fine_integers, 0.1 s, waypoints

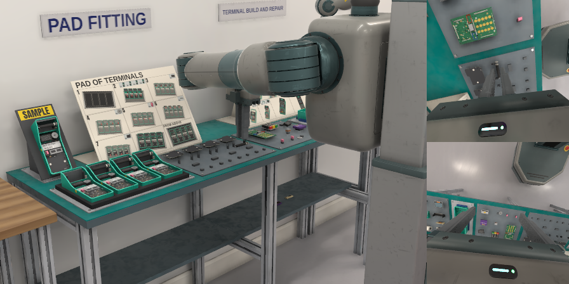R 438 -414 214, 0 0 -100, 0 100 0, 128. L 602 -179 40, 0 0 -100, -99 11 0, 16. Base. Camera -617 1140 572, 69 -66 -30, -70 -72 -1
43756,-41449,21410,-1,-31397,-33,12800,60164,-17850,4039,-20874,23403,19,1564,0,0,0

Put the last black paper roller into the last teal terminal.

43762,-41437,21407,-1,-31407,-17,12800,60206,-17864,3223,-20859,23320,-126,1864,33,38,-10
